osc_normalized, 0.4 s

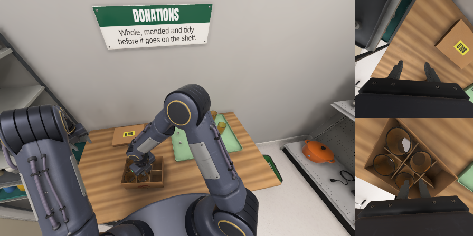R 339 69 111, -1 1 -100, 54 -84 -2, 26. L 535 371 192, 0 0 -100, 46 -89 0, 57. Base. Head -15 47. Camera 50 -19 799, 65 -18 -74, -26 -96 0

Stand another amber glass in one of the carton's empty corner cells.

[0.145, -0.378, 0.201, 0.002, -0.003, -0.149, 0.53, -0.002, -0.001, 0.001, 0.000, 0.000, 0.000, -0.04, 0.000, 0.000, 0.000, 0.000, 0.000]
